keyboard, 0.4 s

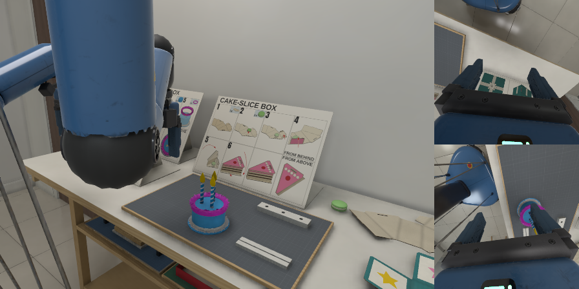R -124 226 600, 0 100 0, 58 0 81, 94. L -375 226 754, 0 100 0, -92 0 40, 94. Base. Camera 413, 1 30 95, 100 -4 0

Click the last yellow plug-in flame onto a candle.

R> a35 r1 w2
